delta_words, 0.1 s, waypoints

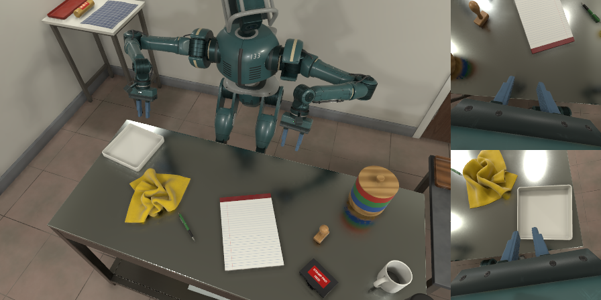R -400 977 1001, -11 91 -40, -96 0 28, 26. L 209 980 806, -19 89 -41, -90 1 44, 47. Base. Camera 1162, -4 78 63, 100 5 0

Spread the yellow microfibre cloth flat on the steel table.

R right 1 L near 1 tipaway 0 B494470416
